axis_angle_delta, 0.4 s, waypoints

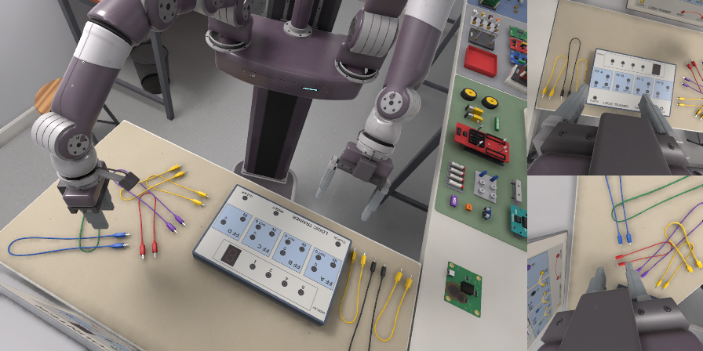R 614 -323 183, 14 4 -99, -96 -25 -15, 38. L 502 175 270, 50 -13 -85, -26 -97 0, 94. Base. Camera 841 -3 806, -56 0 -83, -18 97 12

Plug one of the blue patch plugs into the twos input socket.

right position: 0.0 0.0 -9.6
left position: 0.0 0.0 -9.5; rotation: 0.31 -0.95 -0.09 0.1
base: 0.0 0.0 0.0
